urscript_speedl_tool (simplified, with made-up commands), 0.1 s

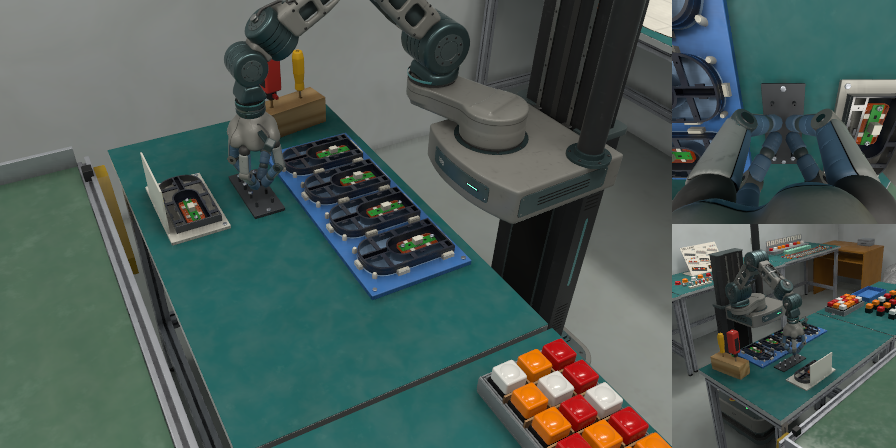R -174 812 1183, 1 100 -1, -95 1 32, 14, tips 0 -17 158, 16 0 157, 0 17 158, -17 0 158. Base. Camera 1675, -1 62 78, 100 1 0

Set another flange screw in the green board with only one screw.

speedl(in_tool([0.008, 0.052, 0.068, 0.00, 0.00, 0.00]), a=5)
rq_move(233)
set_thumb([0.000, 0.000, 0.000])
set_index([0.000, 0.000, 0.000])
set_middle([0.000, 0.000, 0.000])
set_ring([0.000, 0.000, 0.000])
set_base([0.000, 0.000, 0.00])
